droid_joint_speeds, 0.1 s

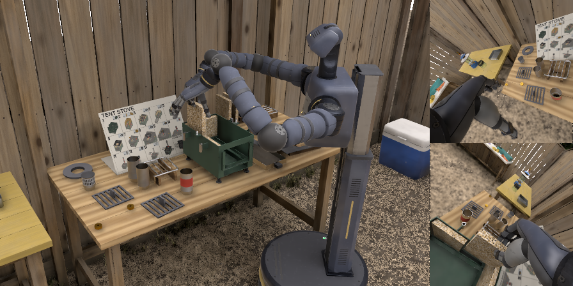R joints 89 44 -73 93 88 -67 7, 598 -136 1047, 0 5 -100, 73 69 3, 15, tips 15 32 124, 21 62 125, 4 61 125, -13 60 122, -28 60 109. L joints 98 51 -60 97 73 -98 40, 567 273 1174, 0 0 -100, -100 0 0, 96, tips 15 12 123, 21 -106 124, 4 -106 125, -13 -107 122, -28 -104 102. Torso joints 649. Base. Camera 383 1766 1836, 6 -89 -46, -100 -7 1

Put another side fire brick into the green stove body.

[-0.39, 0.04, 0.07, -0.03, -0.10, 0.30, -0.13, 1.00, 0.000, 0.000, 0.000, 0.000, 0.000, 0.000, 0.000, 0.000, 0.000, 0.000, 0.000, 0.000, 0.000, 0.000, 0.000, 0.01, 0.00, 0.00, 0.00, 0.00, 0.00, 0.00, 0.00, 0.000, 0.000, 0.000, 0.000, 0.000, 0.000, 0.000, 0.000, 0.000, 0.000, 0.000, 0.000, 0.000, 0.000, 0.000, -0.002, 0.000, 0.000, 0.00]
